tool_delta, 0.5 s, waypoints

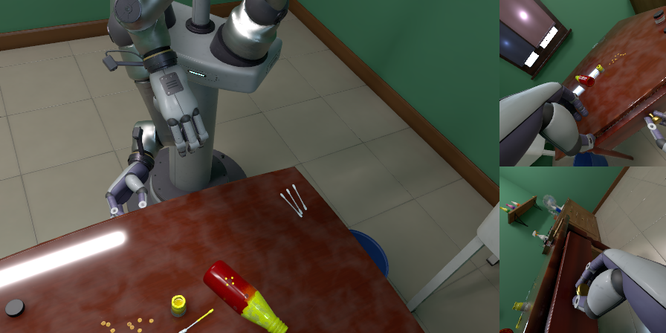R -156 817 541, 49 -1 -87, -82 34 -47, 12, tips 16 35 136, 24 63 137, 6 63 136, -13 61 134. L -61 619 604, 20 98 0, -46 10 88, 35, tips 17 -26 137, 25 -77 138, 5 -77 138, -14 -78 134. Camera 853, 10 74 66, 99 -13 0

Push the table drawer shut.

R499500574499499500489t501525491i499490497m500497499r500500500 L497496501500500500501t500500500i499501500m500501500r500500500
